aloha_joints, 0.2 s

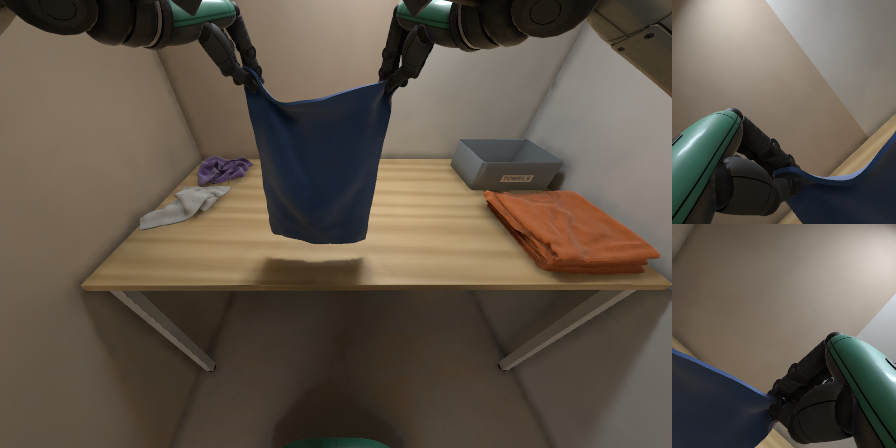R joints 97 50 -58 117 52 -68 48, 553 -83 440, 54 20 -82, 77 28 58, 0, tips 16 43 123, 23 52 126, 5 47 125, -13 47 122, -28 49 109. L joints 99 59 -60 118 59 -61 44, 556 134 442, 55 -20 -81, -76 28 -58, 0, tips 17 -42 125, 23 -53 127, 6 -50 126, -13 -47 122, -28 -49 110. Torso joints 246. Base. Head 0 34. Camera 142 0 506, 75 0 -66, 0 -100 0
[1.720, 1.032, -1.047, 2.052, 1.022, -1.061, 0.761, 0.00, 0.017, -0.042, 0.125, 0.023, -0.053, 0.127, 0.006, -0.050, 0.126, -0.013, -0.047, 0.122, -0.028, -0.049, 0.110, 1.687, 0.864, -1.014, 2.044, 0.903, -1.180, 0.846, 0.00, 0.016, 0.043, 0.123, 0.023, 0.052, 0.126, 0.005, 0.047, 0.125, -0.013, 0.047, 0.122, -0.028, 0.049, 0.109, 0.246, 0.000, 0.000, 0.000, 0.001, 0.602]

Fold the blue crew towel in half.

[1.721, 1.031, -1.048, 2.052, 1.023, -1.061, 0.760, 0.00, 0.022, -0.085, 0.098, 0.018, -0.024, 0.112, 0.006, -0.037, 0.118, -0.013, -0.047, 0.122, -0.028, -0.050, 0.110, 1.687, 0.863, -1.014, 2.044, 0.903, -1.181, 0.847, 0.00, 0.022, 0.081, 0.099, 0.018, 0.024, 0.112, 0.005, 0.036, 0.118, -0.013, 0.047, 0.122, -0.028, 0.050, 0.109, 0.246, 0.000, 0.000, 0.000, 0.001, 0.600]
